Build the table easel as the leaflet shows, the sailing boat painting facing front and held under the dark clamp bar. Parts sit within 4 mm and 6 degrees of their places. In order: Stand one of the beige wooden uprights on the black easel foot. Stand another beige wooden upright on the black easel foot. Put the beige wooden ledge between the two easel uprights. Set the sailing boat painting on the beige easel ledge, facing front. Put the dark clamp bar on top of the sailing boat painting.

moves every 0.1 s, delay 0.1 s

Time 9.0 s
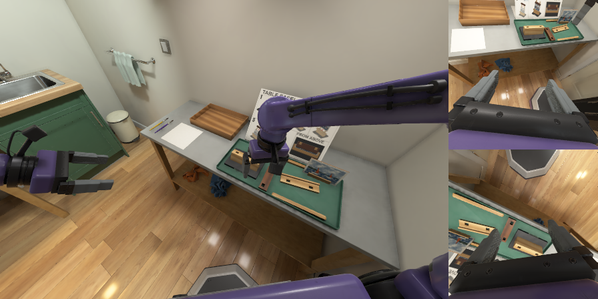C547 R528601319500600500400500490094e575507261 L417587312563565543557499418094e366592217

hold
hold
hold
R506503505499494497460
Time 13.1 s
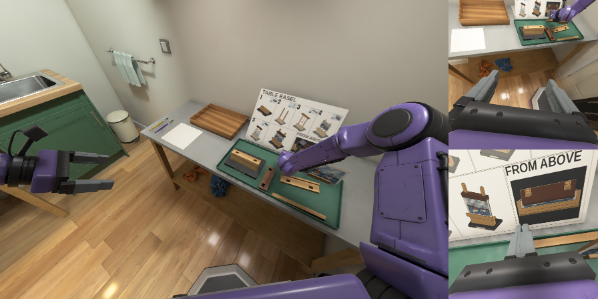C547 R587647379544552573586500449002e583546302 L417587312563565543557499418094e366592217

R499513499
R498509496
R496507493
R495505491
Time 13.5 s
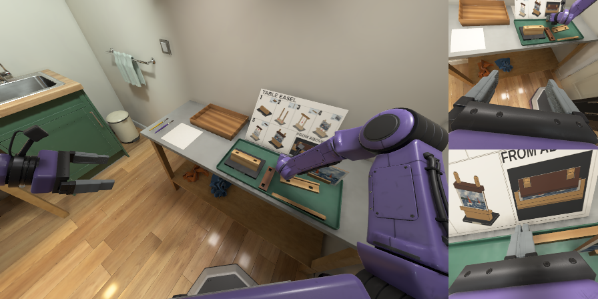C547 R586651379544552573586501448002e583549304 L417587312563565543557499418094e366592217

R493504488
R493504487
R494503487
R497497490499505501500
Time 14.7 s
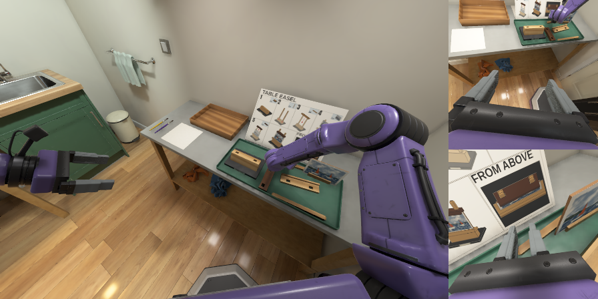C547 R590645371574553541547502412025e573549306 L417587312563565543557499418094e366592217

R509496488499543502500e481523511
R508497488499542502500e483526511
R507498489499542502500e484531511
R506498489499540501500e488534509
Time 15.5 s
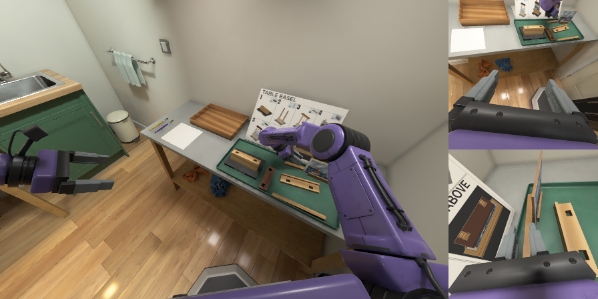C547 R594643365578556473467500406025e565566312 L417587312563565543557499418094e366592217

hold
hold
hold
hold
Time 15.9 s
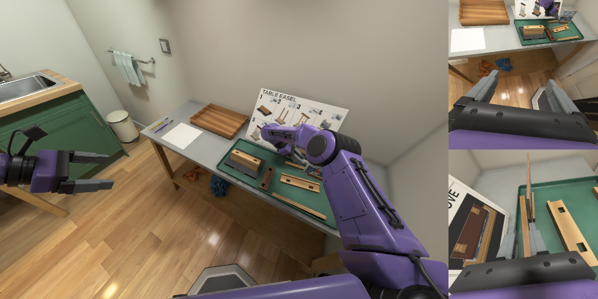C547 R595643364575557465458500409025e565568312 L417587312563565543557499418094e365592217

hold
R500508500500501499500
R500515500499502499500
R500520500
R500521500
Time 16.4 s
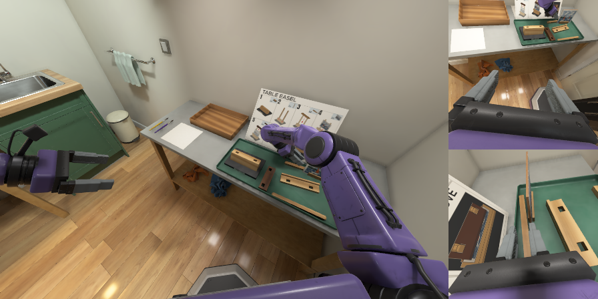C547 R595645364575556464456500410025e563572313 L417587312563565543557499418094e365592217

R501519500
R501517499
R500512499
R500507500
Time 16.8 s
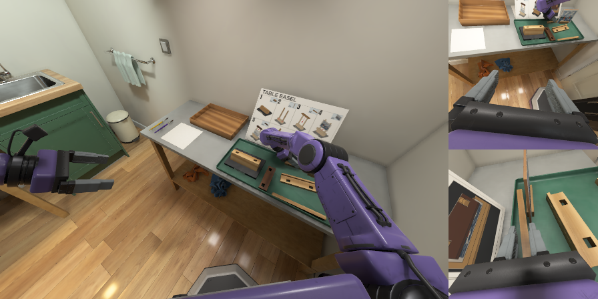C547 R595651364574556463456500410025e562577313 L417587312563565543557499418094e365592217

hold
R500501500501500500475
R500500500
hold
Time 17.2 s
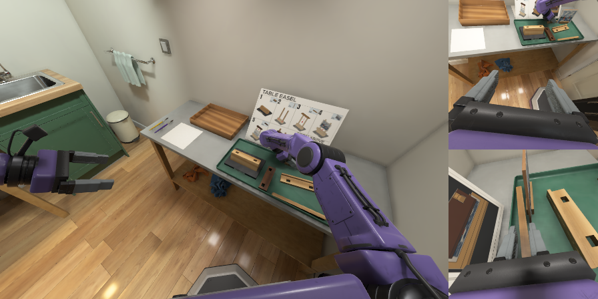C547 R595652364575556463456500410015e562578313 L417587312563565543557499418094e366592217

hold
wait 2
R500488500
R500475500
R500458500
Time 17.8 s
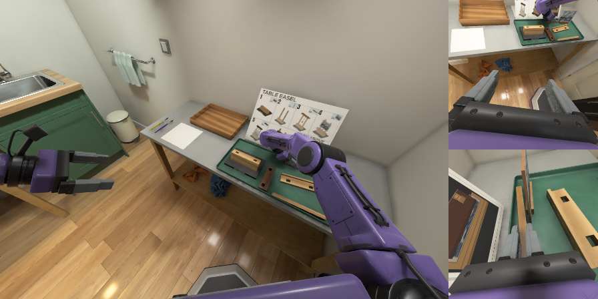C547 R595651364575556464456501410015e563575313 L417587312563565543557499418094e365592217

R500448500
R500441500e508457496
R500438500e508458494
R498437500500502500500e506460491
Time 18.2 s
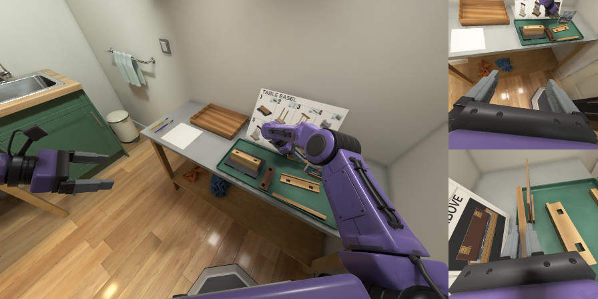C547 R595636364574556464456501410015e565562311 L417587312563565543557499418094e366592217

R494438500502504500500e502463491
R481448503510511502500
R465461506518518505500
R453473510525524507500
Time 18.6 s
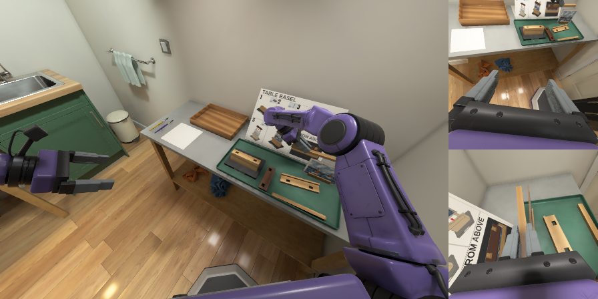C547 R592618365572559463451505413015e564552309 L417587312563565543557499418094e365592217

R446481512528528508500
R445484513530529509500
R444486513530529509500
R444486514531529509500
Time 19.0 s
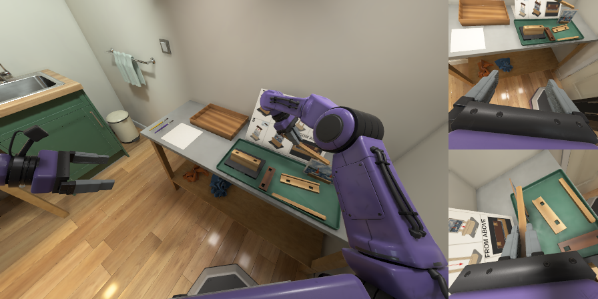C547 R576612368556575464428523434015e559548308 L417588312563565543557499418094e366592217

R444486514531529509500
R444485515531529509500e491478489
R444485516530529510500
R445484516530529510500
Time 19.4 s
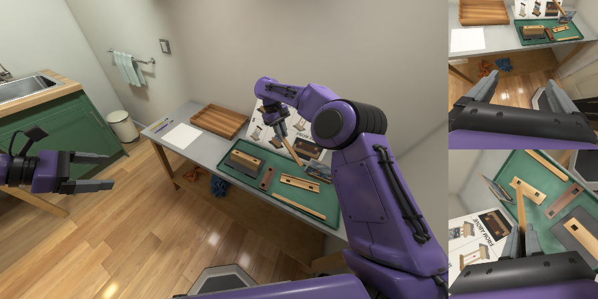C547 R559608373540589477411532469015e555541305 L417587312563565543557499418094e366592217

R445484516530529510500
R445483517531529509500
R446483517531529509500
R446482517531529509500
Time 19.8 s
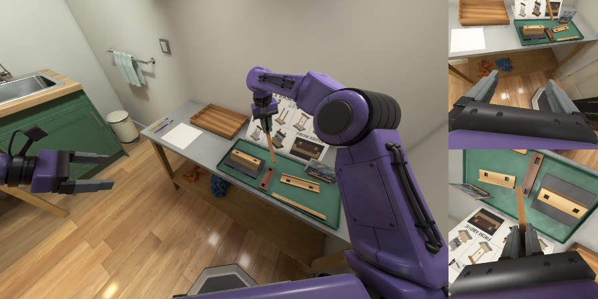C547 R542603378527596497404527508015e550534300 L417587312563565543557499418094e365592217

R448482517530528509500
R450486516529527509500
R455492514526524508500
R466503508520518506500
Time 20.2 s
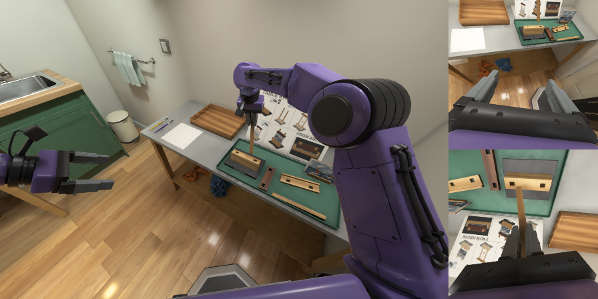C547 R526598383521596520410511542015e541529294 L417587312563565543557499418094e366592217

R478512503
R489513500506505502500
R496509500
hold
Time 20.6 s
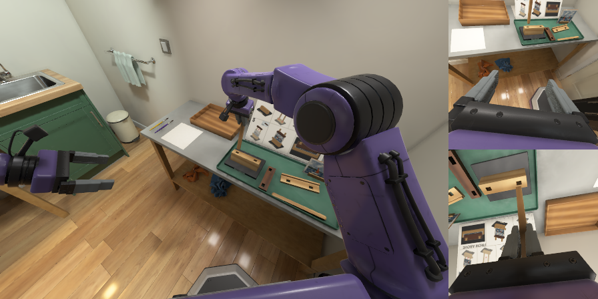C547 R519601385521593531416501554015e536528292 L417587312563565543557499418094e366592217

hold
hold
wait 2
R500502497
R500505495500499500500
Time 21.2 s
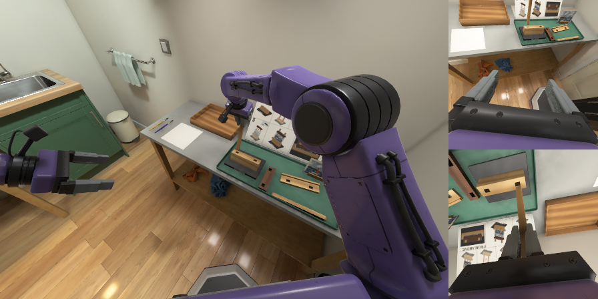C547 R519601385521593531416501554015e536528292 L417587312563565543557499418094e366592217

R500508495e502497498
R499509496e502499500
R499510497
R499512498
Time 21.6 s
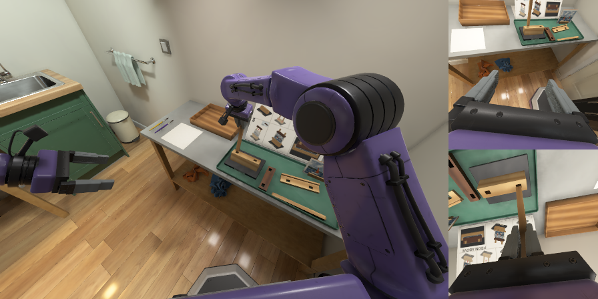C547 R519603383520593531416501554015e536528292 L417587312563565543557499418094e366592217

R499516497
R498519496
R498521495500500500500
R498520496
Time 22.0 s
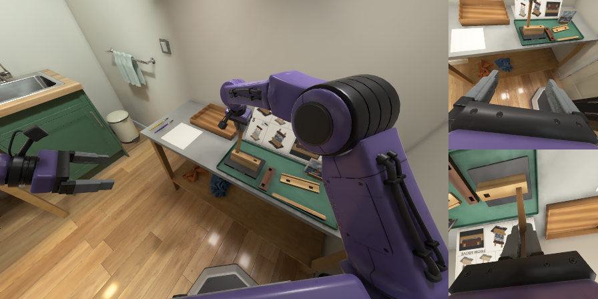C547 R518608383521593531416501554015e535529292 L417587312563565543557499418094e366592217

R498517496
R499513497
R499508498
hold
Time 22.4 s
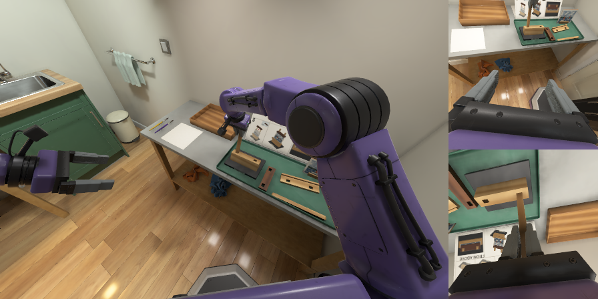C547 R518614382521593531416501554015e534530292 L417587312563565543557499418094e366592217

R500502499
hold
hold
hold
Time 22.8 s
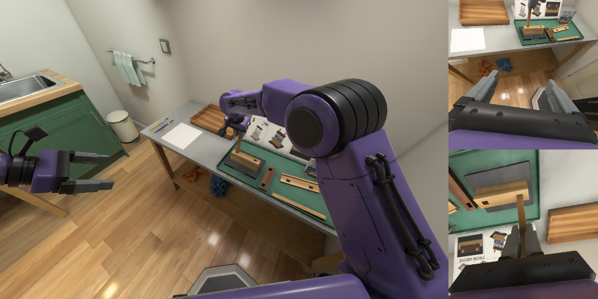C547 R518614382521593532416500554015e534530292 L417587312563565543557499418094e366592217

R500500500500500500514
hold
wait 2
R500498499
R498489495
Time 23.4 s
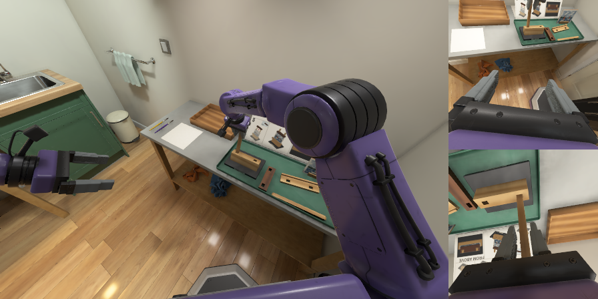C547 R518614382521593532416500554029e534530292 L417587312563565543557499418094e366592217

R499480490499499499500
R508478477495493496500
R520483464490486493500
R534496454486480489500
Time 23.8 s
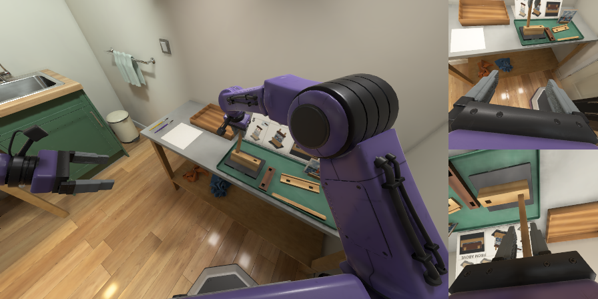C547 R518609378521593530414503551029e536525288 L417587312563565543557499418094e366592217

R544507450483476487500e529476484
R550515448481474486500
R551519447480473485500
R552520447480473485500
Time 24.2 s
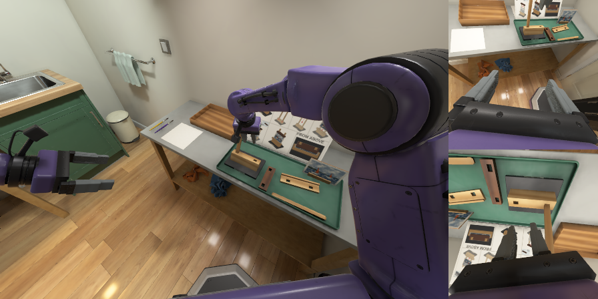C547 R530611363527594520406521527029e544517283 L417587312563565543557499418094e366592217

R552520447480473485500
R553519447480473485500
R553519447480473484500e521490490
R554519448480473484500
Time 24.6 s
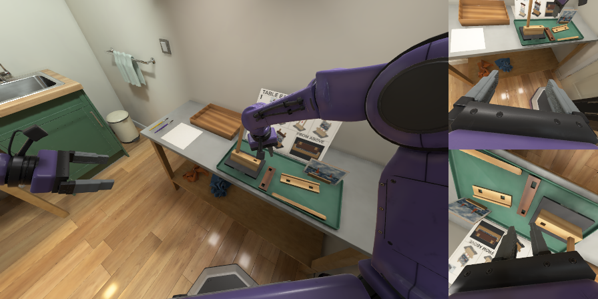C547 R546617347537592511408538494029e551514279 L417587312563565543557499418094e366592217

R553519448480473484500
R553519449480473485500
R553518449480473485500
R553518449480473485500e509496494
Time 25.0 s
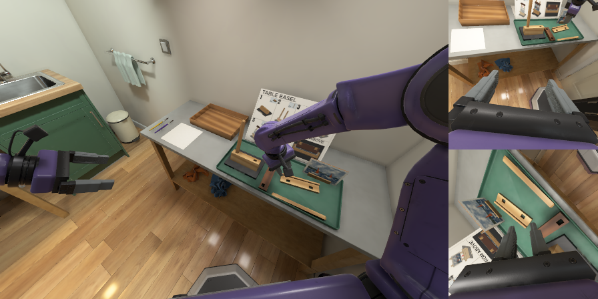C547 R562623331549587505421547460029e555512277 L417587312563565543557499418094e366592217

R553519450481473485500e506498497
R549522453482475486500e501502503
R543526459484477487500e494507511
R531529470488484491500
